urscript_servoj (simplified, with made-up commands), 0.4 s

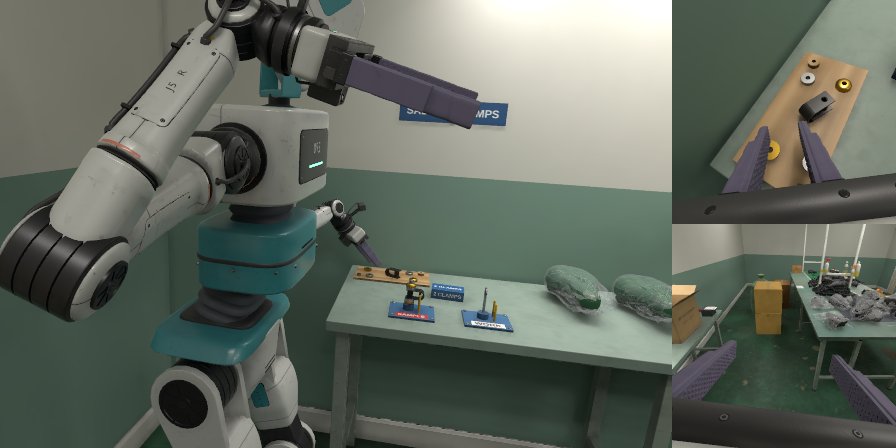R joints 3 75 61 141 79 -88 -135, 398 -379 1303, 96 -1 -29, -4 -99 -11, 128. L joints -22 12 74 101 45 -67 152, 194 702 795, 53 42 -74, 62 -78 0, 40. Torso joints 384. Base. Camera 376 -888 1285, -20 95 -22, 98 21 5
right: servoj([0.0460, 1.3069, 1.0621, 2.4652, 1.3709, -1.5324, -2.3628])
right: rq_move(0)
left: servoj([-0.3855, 0.2059, 1.2831, 1.7691, 0.7833, -1.1683, 2.6442])
left: rq_move(176)
set_torso([0.384])
set_base([0.000, 0.000, 0.0000])

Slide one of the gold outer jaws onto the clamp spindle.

left: servoj([-0.3636, 0.1972, 1.3047, 1.7091, 0.7350, -1.1212, 2.6630])
set_base([0.000, 0.000, -0.0003])
